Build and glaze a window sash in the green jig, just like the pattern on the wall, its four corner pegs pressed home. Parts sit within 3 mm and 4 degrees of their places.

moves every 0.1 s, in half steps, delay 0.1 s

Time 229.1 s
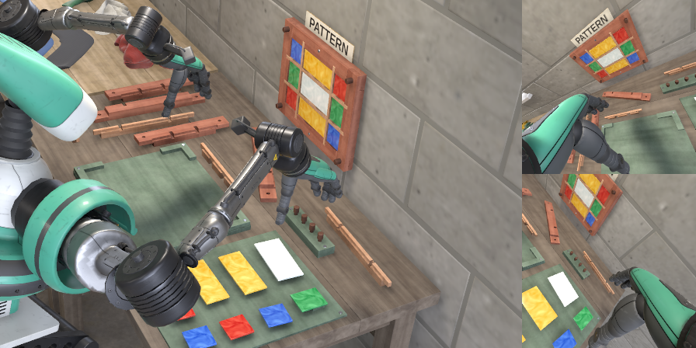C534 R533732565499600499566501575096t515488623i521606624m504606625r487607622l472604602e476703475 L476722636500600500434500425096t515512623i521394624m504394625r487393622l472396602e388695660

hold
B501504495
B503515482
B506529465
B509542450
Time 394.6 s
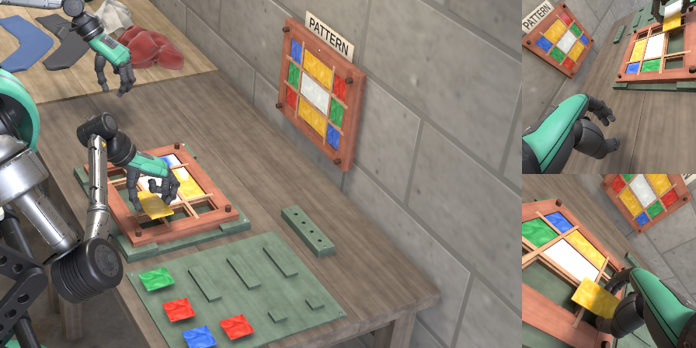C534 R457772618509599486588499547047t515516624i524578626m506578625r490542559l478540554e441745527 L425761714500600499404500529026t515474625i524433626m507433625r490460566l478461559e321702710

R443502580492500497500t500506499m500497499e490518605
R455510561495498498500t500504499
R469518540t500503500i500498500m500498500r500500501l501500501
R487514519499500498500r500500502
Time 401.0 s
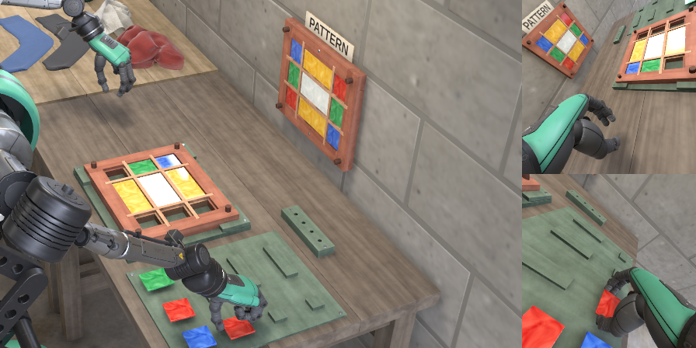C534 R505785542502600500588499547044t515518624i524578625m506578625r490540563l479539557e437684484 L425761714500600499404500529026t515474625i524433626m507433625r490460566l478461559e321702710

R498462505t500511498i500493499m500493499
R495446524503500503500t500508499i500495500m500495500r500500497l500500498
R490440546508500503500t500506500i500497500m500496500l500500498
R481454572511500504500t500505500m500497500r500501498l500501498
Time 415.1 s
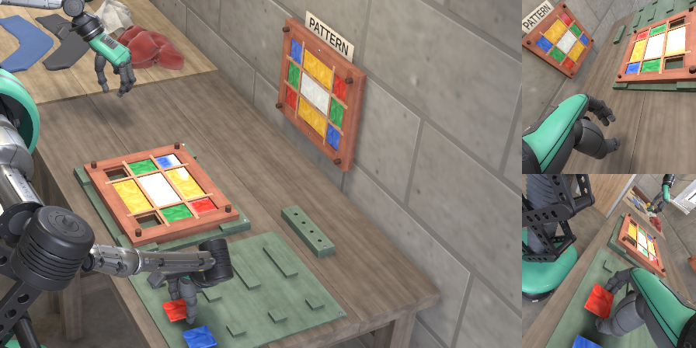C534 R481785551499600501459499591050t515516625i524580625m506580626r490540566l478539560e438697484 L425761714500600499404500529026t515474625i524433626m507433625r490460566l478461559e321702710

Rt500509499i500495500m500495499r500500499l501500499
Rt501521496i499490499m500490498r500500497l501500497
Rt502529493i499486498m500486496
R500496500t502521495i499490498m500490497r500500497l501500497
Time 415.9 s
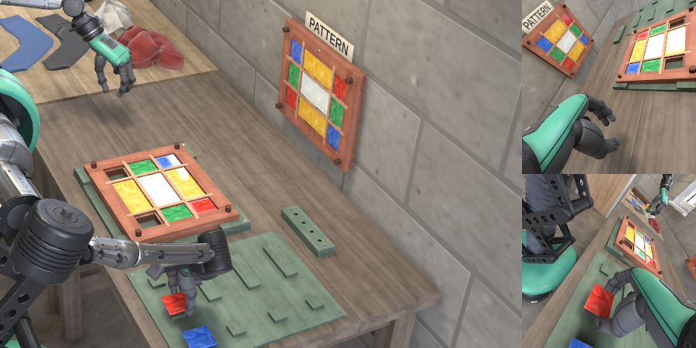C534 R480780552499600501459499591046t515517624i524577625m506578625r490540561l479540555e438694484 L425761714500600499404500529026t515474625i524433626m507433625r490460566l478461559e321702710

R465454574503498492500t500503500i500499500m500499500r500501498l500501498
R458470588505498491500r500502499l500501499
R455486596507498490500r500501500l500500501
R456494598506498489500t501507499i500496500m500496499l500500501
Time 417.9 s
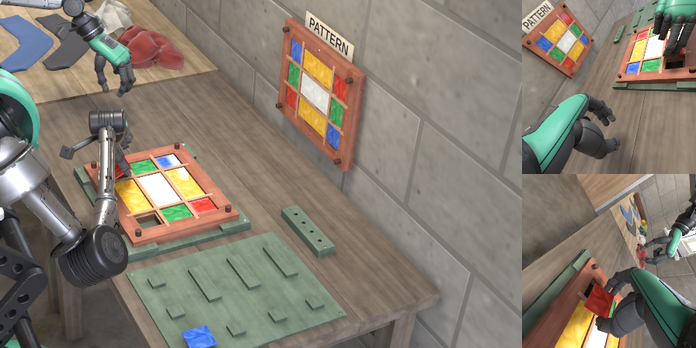C534 R437772651536591520452499588046t515516625i524577626m506577626r490541560l479540554e442747539 L425761714500600499404500529026t515474625i524433626m507433625r490460566l478461559e321702710

R489518520t500504500i500498500r500501500
R498508505t500504500m500498500r500500502l501499501
Rt500506499i499497500
Rr500500501
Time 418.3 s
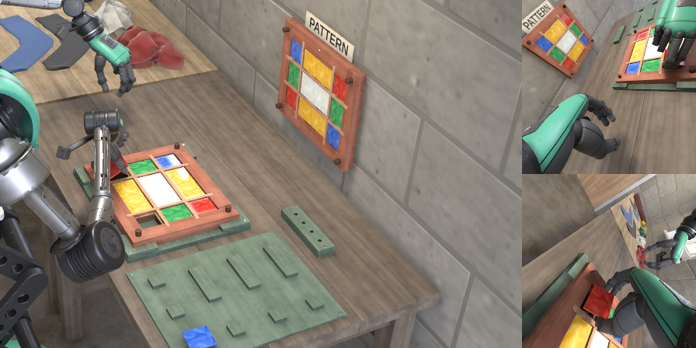C534 R435775655537590522452499588047t515515625i524577626m506577625r490542560l479541554e440749544 L425761714500600499404500529026t515474625i524433626m507433625r490460566l478461559e321702710

Rt500505499i500498499
R502500499499500503500t500504500i500498500l500500501
R504504500496500506500t500505500m500497499
R504508500t500508500i500496500m500496499l500501500
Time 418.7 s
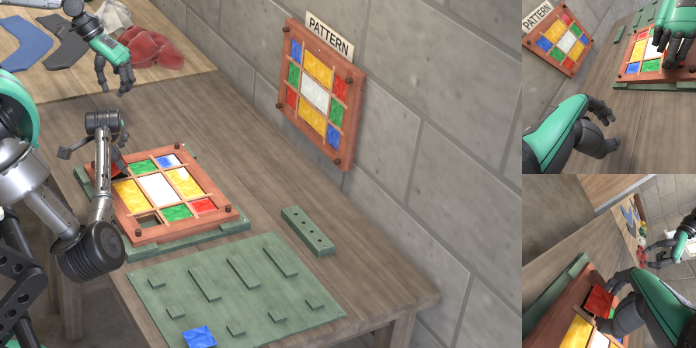C534 R436775655536591521452499588047t515515624i524577625m506578626r490541560l479540555e440749544 L425761714500600499404500529026t515474625i524433626m507433625r490460566l478461559e321702710

R501512502r500500499l500500499
R497512499t500507499m500497499
R497508497t500505499i499498499
Rt500504500i499498500m500498500
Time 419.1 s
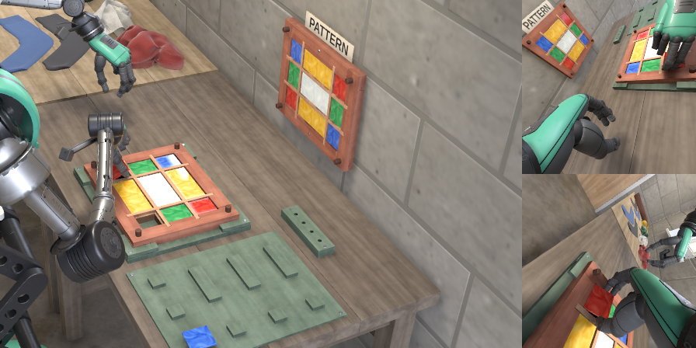C534 R436777655535592520452499588046t515516625i524577625m506577625r490541560l478540554e440749544 L425761714500600499404500529026t515474625i524433626m507433625r490460566l478461559e321702710

Rt500503500i500499500r500500501l501500501
R500500500t500506500i500497500r500500502
Rt500506499m500497499r500500501
Rt500504500i500498500m500498500
R500502500498502501500t500501500i500499500m500499500r500500499
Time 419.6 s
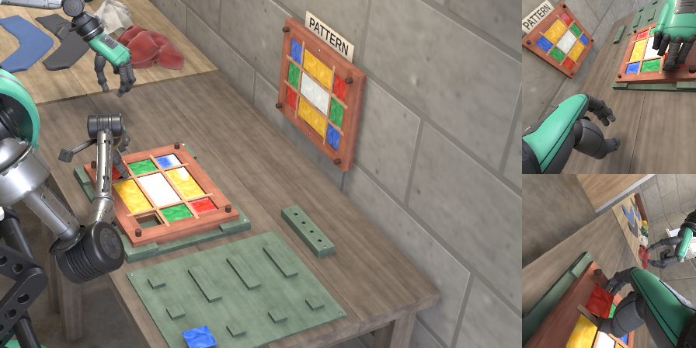C534 R436778655535592520452499588047t515515625i524577625m506577625r490541561l479540555e439749544 L425761714500600499404500529026t515474625i524433626m507433625r490460566l478461559e321702710

R498502501t500499500i500501500m500501500
Rt500499500i500502500m500502500
Rt500498500i500503500m500503500
R500502500t500498500i500504500m500503500
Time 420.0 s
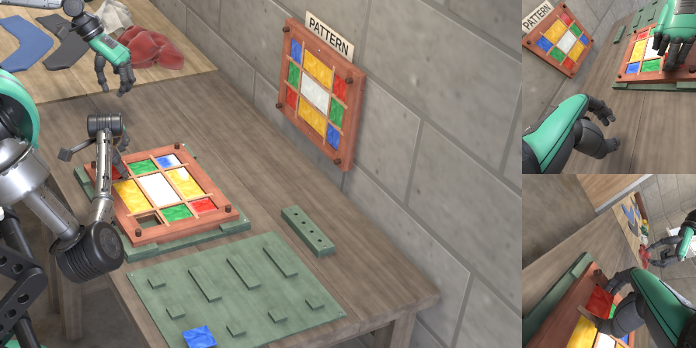C534 R435778655534592520453499588049t515513625i523577625m506579626r490541560l479540555e439749544 L425761714500600499404500529026t515474625i524433626m507433625r490460566l478461559e321702710

R500500500t500495500i500508500m500506500r500500501
R500488500t500494500i501511500m500507500r500500502l500500502
R501474497i501511500m500505500l500499503
R507470482501500502500i501504500r500500502
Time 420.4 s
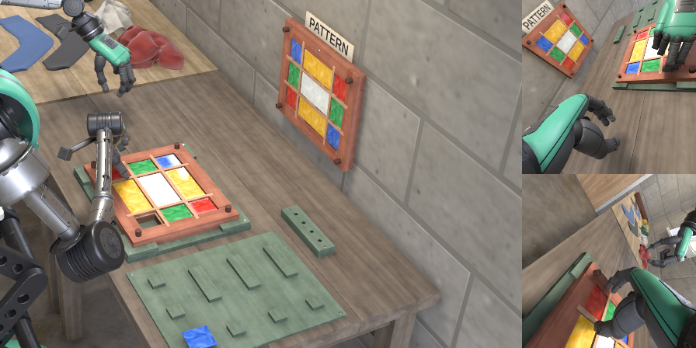C534 R435776655534592519453499588063t515508625i523586625m506585626r490541562l479540556e439749544 L425761714500600499404500529026t515474625i524433626m507433625r490460566l478461559e321702710

R517478460499500503500i500499500r500500502l500499502
R529488432496500506500i500497500l500500502
R539496411495500509500r499500502
R543500400495502509500
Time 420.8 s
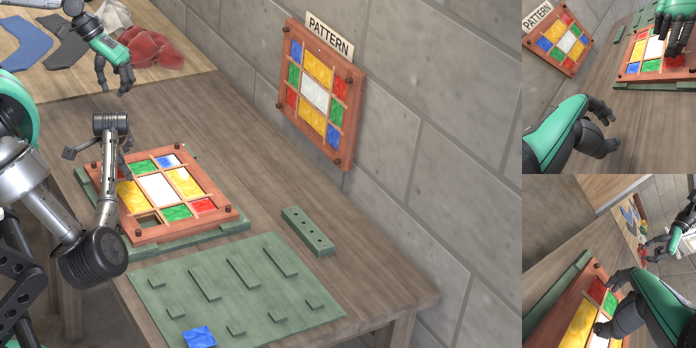C534 R440772645531593518453499588065t515507625i524587625m506586626r490541564l479539559e442746537 L425761714500600499404500529026t515474625i524433626m507433625r490460566l478461559e321702710

R543500400495502509500r500499501
R543500400495502509500r500499501
R543500400495500509500
R543498400495500509500
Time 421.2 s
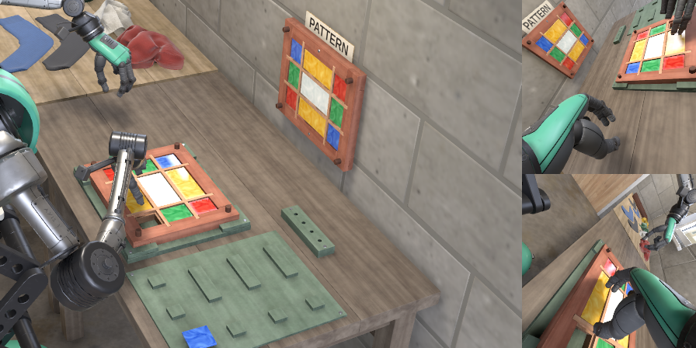C534 R448772623526595515454498589065t515507625i524587625m506586626r490540565l478539559e443738516 L425761714500600499404500529026t515474625i524433626m507433625r490460566l478461559e321702710

R543498400495502509500
R543500400495502509500
R543500400495502509500
R543500400493502510500
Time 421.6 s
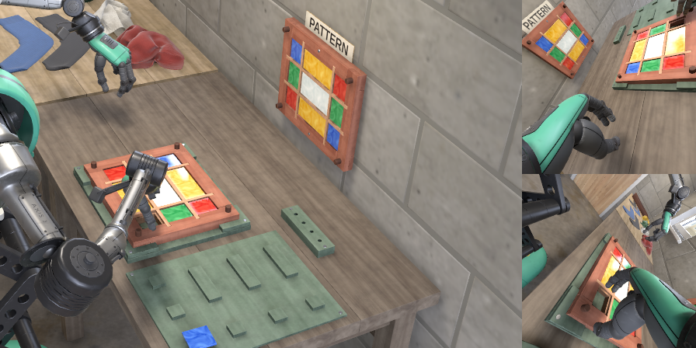C534 R457772602520597513454498589065t515507625i524587625m506586626r490540566l478539559e442722497 L425761714500600499404500529026t515474625i524433626m507433625r490460566l478461559e321702710

R543500400493502510500
R544502402495500509500
R544500402495500509500
R543500400495502509500
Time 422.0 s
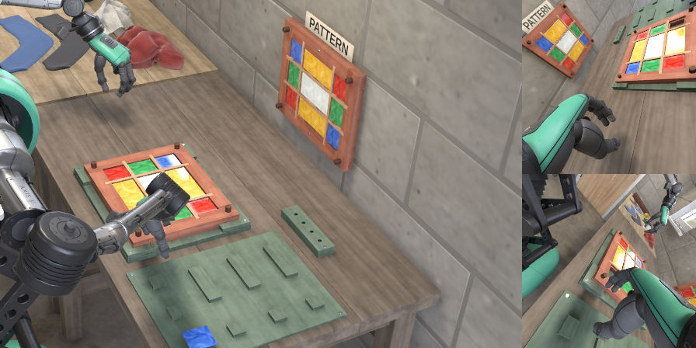C534 R466772581514599509455498589065t515507625i524586625m506586626r490540566l478539559e439701486 L425761714500600499404500529026t515474625i524433626m507433625r490460566l478461559e321702710

R543498400495502509500
R544500402495500509500
R544500402495500509500
R541500401495502509500
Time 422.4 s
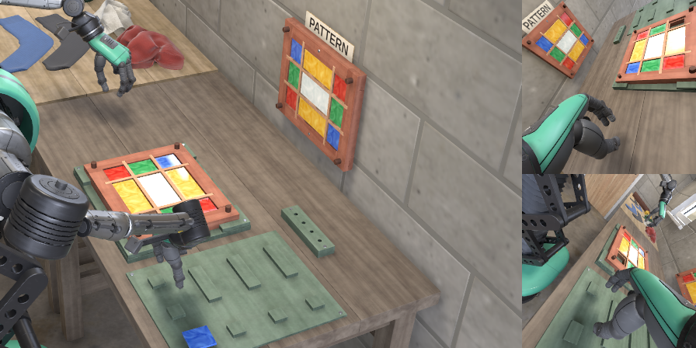C534 R475772560508600506456498590065t515507625i524586625m506586626r490540566l478539559e437683484 L425761714500600499404500529026t515474625i524433626m507433625r490460566l478461559e321702710

R541502401495502509500
R542510403495500509500
R540520408495500509500
R528538431496500506500
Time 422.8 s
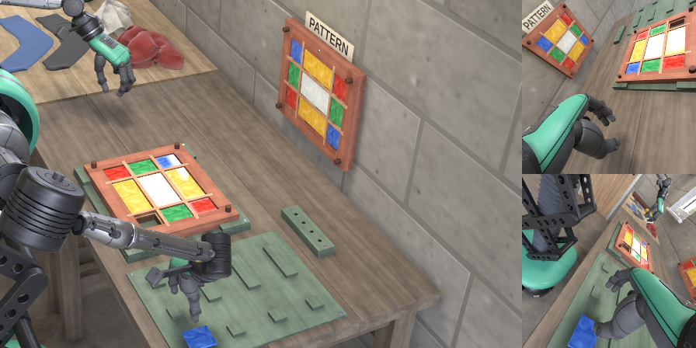C534 R483774539502600504457498590065t515507625i524586625m506586626r490540566l478539559e436679483 L425761714500600499404500529026t515474625i524433626m507433625r490460566l478461559e321702710

R518548457495500504500
R507534482
R502512495
hold
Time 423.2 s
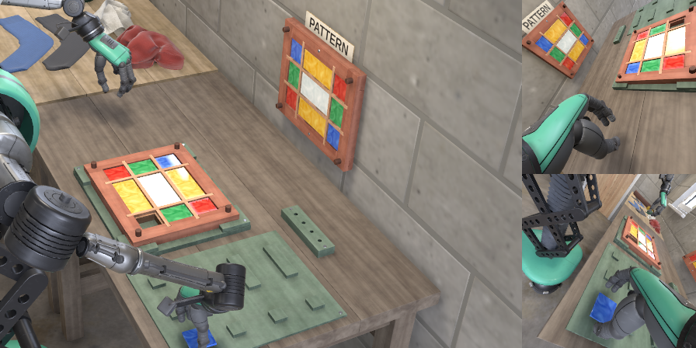C534 R487781530499600502457498590065t515507625i524586625m506586626r490540566l478539559e437687483 L425761714500600499404500529026t515474625i524433626m507433625r490460566l478461559e321702710

hold
R499516498i500497500m500497499
R499530498t500506499i500495500m500495499
R498526501t500510500i500495500m500495500
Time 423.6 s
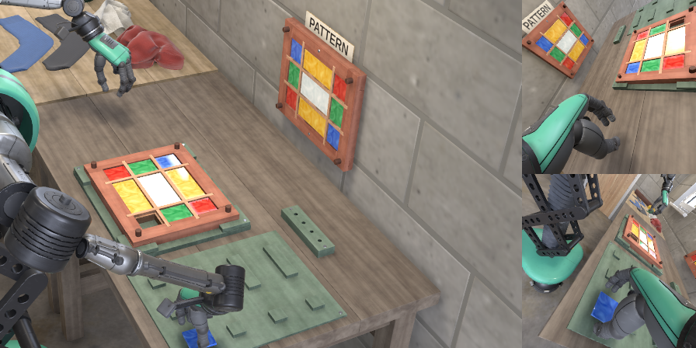C534 R486783530499600501457498590063t515507625i524585625m506585625r490540566l478539559e437688483 L425761714500600499404500529026t515474625i524433626m507433625r490460566l478461559e321702710

Ri500495500m500495500
Rt500504500i500495500m500495500
Ri500498500m500498500
Rt501513498i499493500m500493499r500500499l501500499
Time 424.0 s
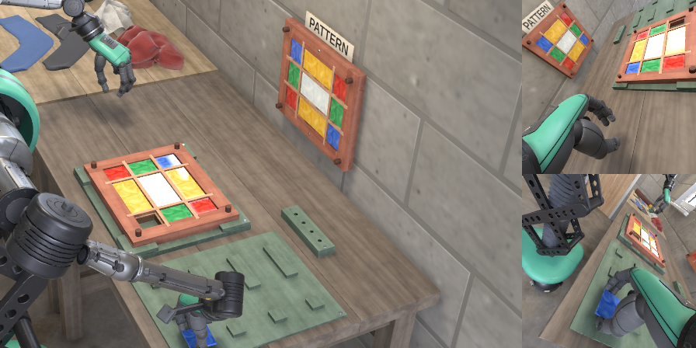C534 R486785530499600501457498590049t515515625i524579625m506579625r490540566l478539559e438691483 L425761714500600499404500529026t515474625i524433626m507433625r490460566l478461559e321702710

Rt502527494i499488498m500488497r500500497l501500497
Rt502529492i499486497m500486496
R500496500t501522495i499489498m500490497r500500497
R499482503t501517497i499490499m500490498r500500497l501500498
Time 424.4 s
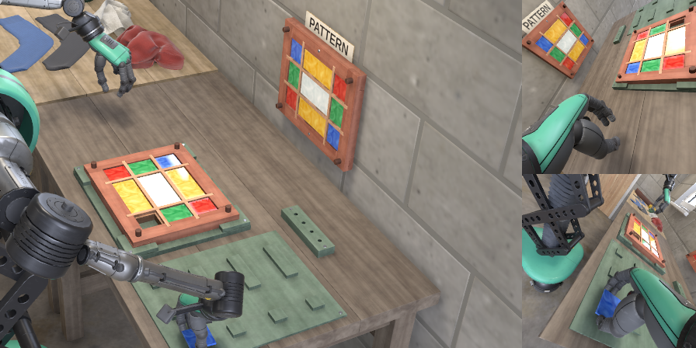C534 R486785530499600501457498590044t515518624i524578625m506578625r490540563l479539557e438691483 L425761714500600499404500529026t515474625i524433626m507433625r490460566l478461559e321702710

R497466508t501512499i499492500m500493499l501500498
R490450526498500505500t501509499i500494500m500495499r500500497l500500498
R482444549497500508500t501507499i500496499m500496499r500501497l500500498
R475452572496500511500t501506499i500497499m500497499l500501498
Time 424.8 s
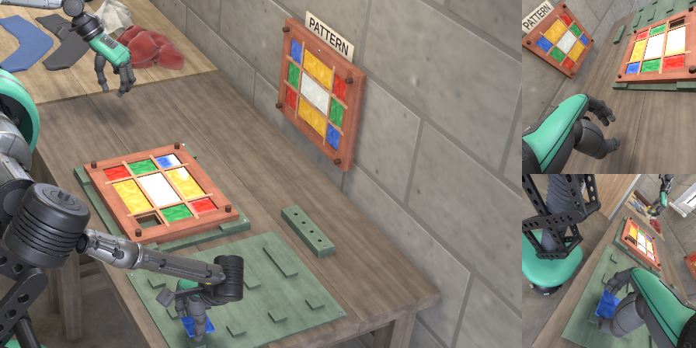C534 R485777534497600500457498590046t515517625i524577626m506577625r490540560l479539554e437686483 L425761714500600499404500529026t515474625i524433626m507433625r490460566l478461559e321702710

R469468588495498513500t500504500i500498500m500498500
R466484596493498514500t500504500r500501501l500501501
R467494598493498514500r500501502
R467498598495498513500t500505499
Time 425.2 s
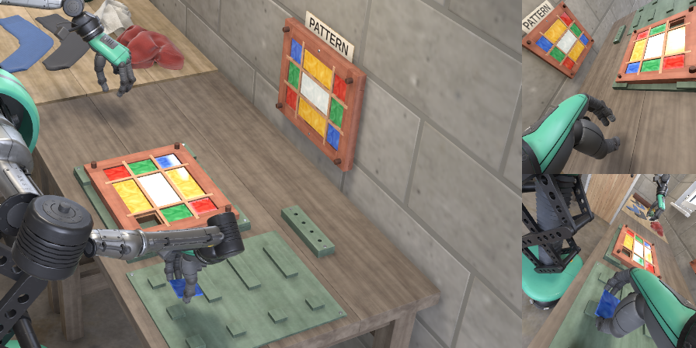C534 R478772552488599495456499590047t515516625i524578626m507578625r490541559l478541554e438692484 L425761714500600499404500529026t515474625i524433626m507433625r490460566l478461559e321702710

R467500598495498513500t500504499
R465500599493498514500i500498500r500499501l501499501
R465500599493498514500r500499502
R465500599495498513500t501506500
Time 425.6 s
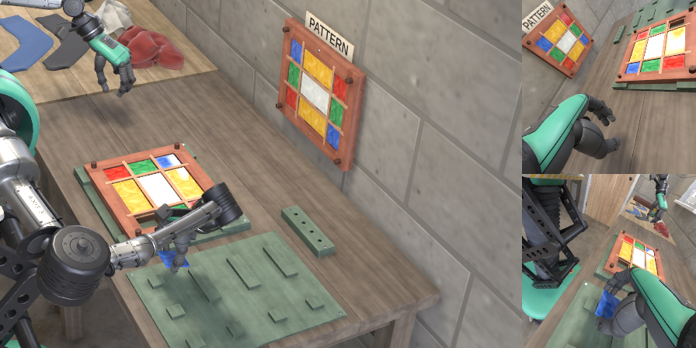C534 R471772573478597490455499589047t515516624i524578626m507578625r490541560l479540555e443712492 L425761714500600499404500529026t515474625i524433626m507433625r490460566l478461559e321702710

R465500599495498513500i499497499r499500500
R465500599493498514500l500501499
R466500596492500512500r500501499
R465500594494500511500t500505499i500498500
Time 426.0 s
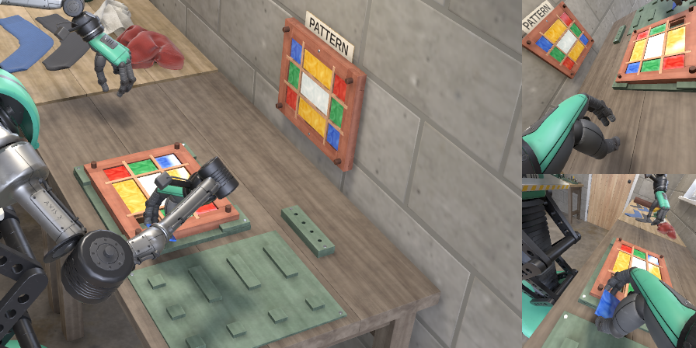C534 R463772594468594485453499588047t515516625i524578625m507578626r490541561l479540555e449726508 L425761714500600499404500529026t515474625i524433626m507433625r490460566l478461559e321702710

R467502589494498511500
R476512570495498509500
R483520547498500505500t500506500i500497500m499497499
R492516521t500507500i500496500m499496499r500500499
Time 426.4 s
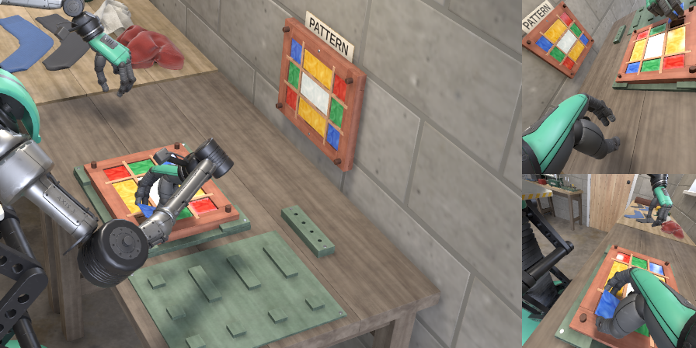C534 R457773610462590480453499588047t515516624i524578625m507578626r490541561l479541555e452733525 L425761714500600499404500529026t515474625i524433626m507433625r490460566l478461559e321702710

Rr500500498l500500499
Rm500497499
Rt501505499i500498499
Rt500503500m500498500r500500501l501500501
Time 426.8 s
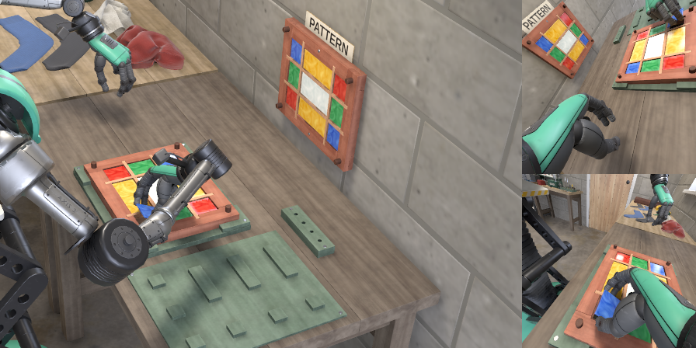C534 R456775612461590480453499588046t515516625i524577626m506577625r490541559l478541554e452734527 L425761714500600499404500529026t515474625i524433626m507433625r490460566l478461559e321702710

R497502499503498497500i500499500m500499500r500500502l501499502
R497504497506496493500t500506499i500498500m500498499r500500503
R497508497t501508499i499497500m500497499r500500501
R499512498r499500499l500501499
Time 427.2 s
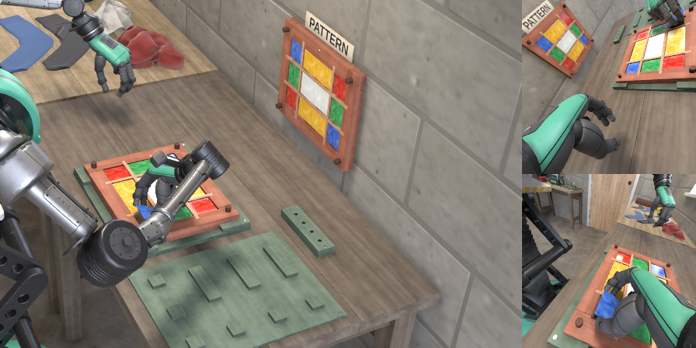C534 R456775612464592482451498587047t515516625i524578625m506578625r490541561l479540555e452734526 L425761714500600499404500529026t515474625i524433626m507433625r490460566l478461559e321702710

R500512500
R503508501t500507499r500501498l500501498
R503504501
Rr500501498
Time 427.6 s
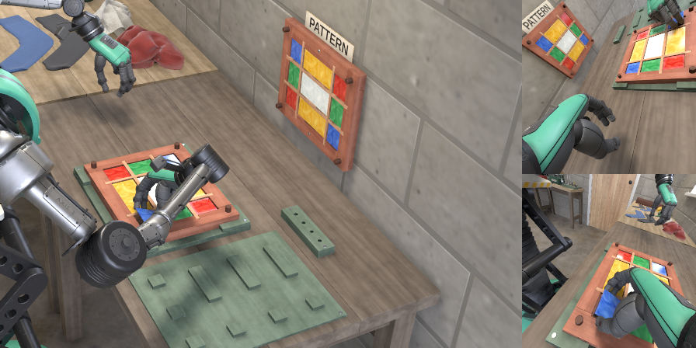C534 R456778612464592482451498587046t515516624i523578625m506578625r490542559l479541554e451735526 L425761714500600499404500529026t515474625i524433626m507433625r490460566l478461559e321702710

R500500500
hold
Rt500505500i500497500
R500502500t500502500i500499500m500499500
Rt500499500i500501500m500501500
Rt500499500i500502500m500502500
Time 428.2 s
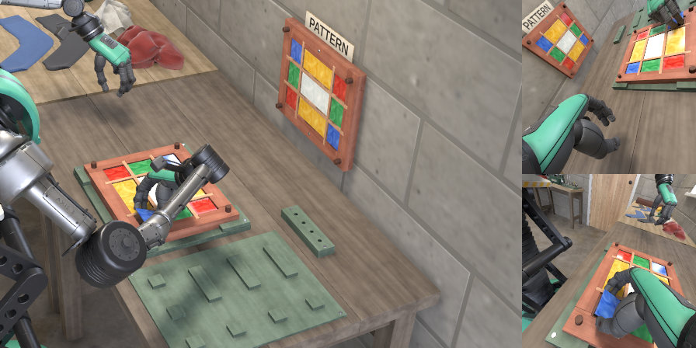C534 R456778612464592482451498587047t515516625i524578625m506578625r490542558l479541553e451735526 L425761714500600499404500529026t515474625i524433626m507433625r490460566l478461559e321702710

R500502500t500498500i500503500m500503500
Rt500498500i500503500m500504500
R500500500t500496500i500504500m500506501
R500486500m499506501
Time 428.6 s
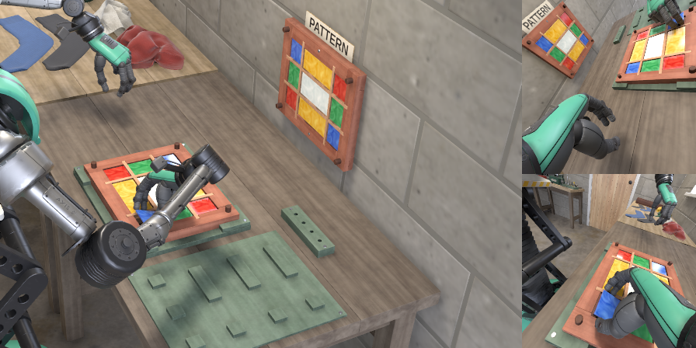C534 R456778612464592482451498587051t515514625i524581625m506579624r490542558l479541553e451735526 L425761714500600499404500529026t515474625i524433626m507433625r490460566l478461559e321702710

R500470500t500498500m499506501
R502454495t500499500m500501500r500500502l500500502
R508444483501500497500r500499505l500500503
R522436462505502491500m501498500r500500504
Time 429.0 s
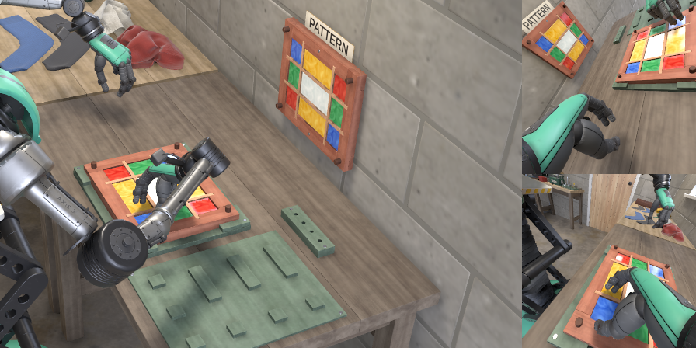C534 R457773611465592482451498587059t515511625i524583625m506585625r490542559l478541554e452733526 L425761714500600499404500529026t515474625i524433626m507433625r490460566l478461559e321702710

R534434439507502486500r500500502
R541446421508504483500m500499500r500500502l500500502e496452421
R546464412510504483500e486448414
R551480408509504481500r500500502
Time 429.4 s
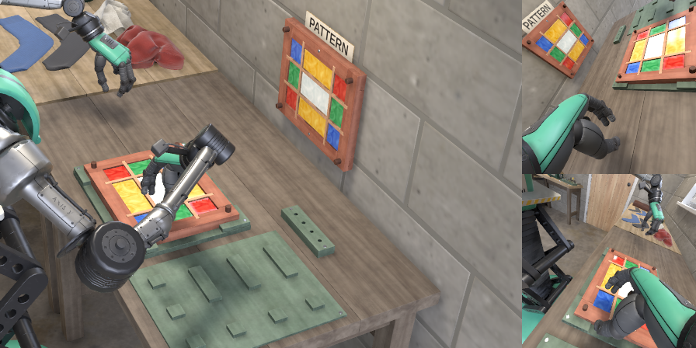C534 R463760600473596487453499588058t515510625i524583625m507583625r490542563l478541557e452726513 L425761714500600499404500529026t515474625i524433626m507433625r490460566l478461559e321702710

R554490404508504479500r500499501l500499501
R552498405508504479500r500499501
R552502405509504481500r500499501
R550510410507504482500r500499501l501499501
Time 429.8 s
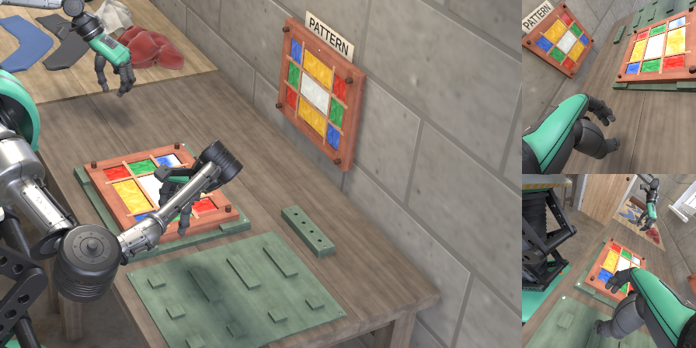C534 R475758580488599495456499590058t515510625i524583625m506583625r490541565l478540558e446713496 L425761714500600499404500529026t515474625i524433626m507433625r490460566l478461559e321702710

R545520419505504482500
R528516450503502488500
hold
hold
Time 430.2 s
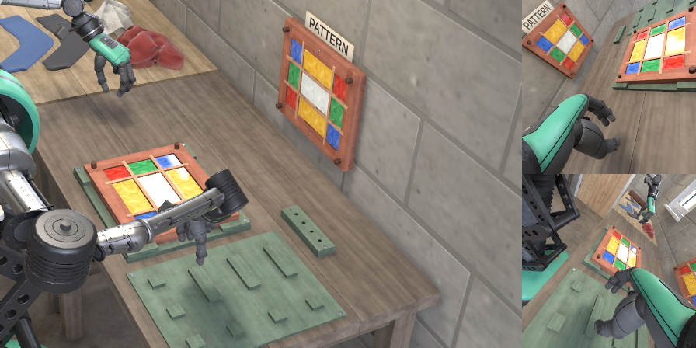C534 R484760565500600500458500591058t515510625i524583625m506583625r490540566l479539559e440699486 L425761714500600499404500529026t515474625i524433626m507433625r490460566l478461559e321702710

hold
hold
R499500498
hold
hold
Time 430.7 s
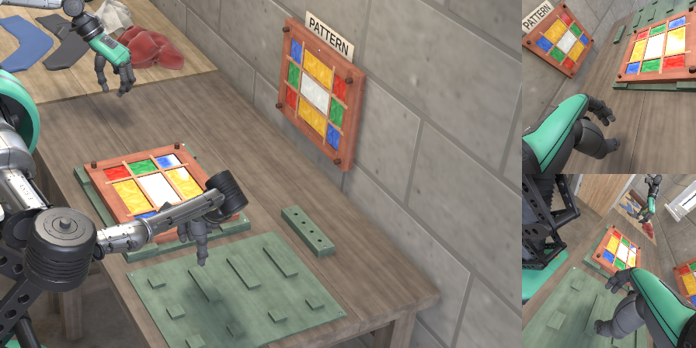C534 R484760565500600500458500591058t515510625i524583625m506583625r490540566l479539559e440699486 L425761714500600499404500529026t515474625i524433626m507433625r490460566l478461559e321702710

hold
hold
hold
hold
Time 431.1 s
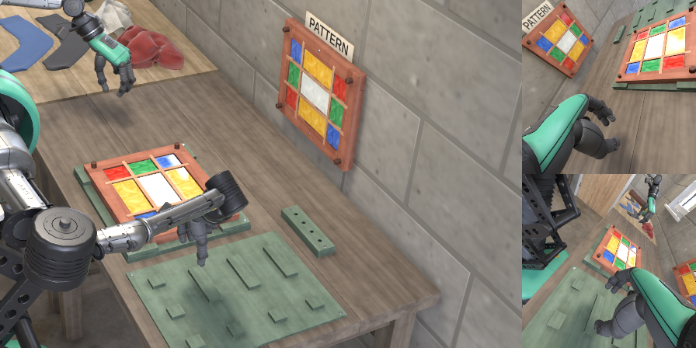C534 R484761564500600500458500591058t515510625i524584625m506583625r490540566l479539559e440699486 L425761714500600499404500529026t515474625i524433626m507433625r490460566l478461559e321702710

hold
hold
hold
hold
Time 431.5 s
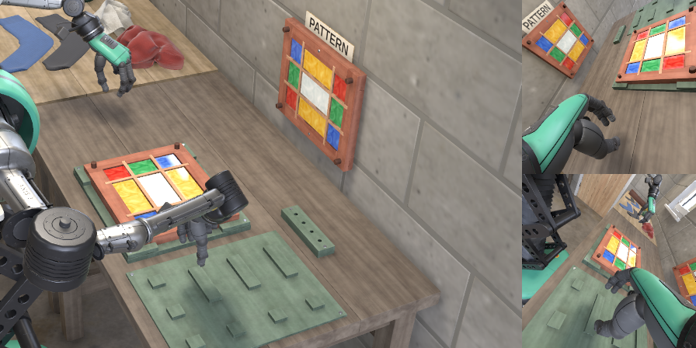C534 R484761564500600500458500591058t515510625i524583625m506583625r490540566l479539559e440699486 L425761714500600499404500529026t515474625i524433626m507433625r490460566l478461559e321702710

done
